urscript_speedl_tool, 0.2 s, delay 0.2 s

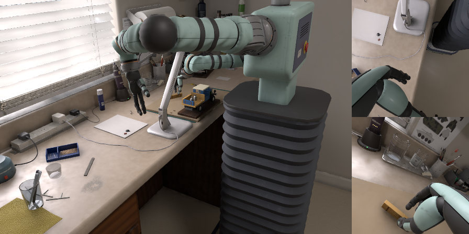R -13 567 1504, -17 98 -8, -46 0 89, 11, tips 13 22 104, 13 55 106, 5 36 62. L -115 381 909, 39 57 -72, 27 -82 -50, 81, tips 13 10 103, 18 -89 104, 3 -90 105. Base. Camera 612, -2 43 90, 100 4 0

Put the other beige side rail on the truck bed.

speedl(in_tool([-0.009, -0.001, 0.046, 0.00, 0.00, 0.00]), a=5) # right
rq_move(223) # right
set_thumb([0.000, 0.000, 0.000]) # right
set_index([0.000, 0.000, 0.000]) # right
set_middle([0.000, 0.000, 0.000]) # right
speedl(in_tool([0.000, 0.000, 0.000, 0.00, 0.00, 0.00]), a=5) # left
rq_move(0) # left
set_thumb([0.000, 0.000, 0.000]) # left
set_index([0.000, 0.000, 0.000]) # left
set_middle([0.000, 0.000, 0.000]) # left
set_base([0.000, 0.000, 0.00])
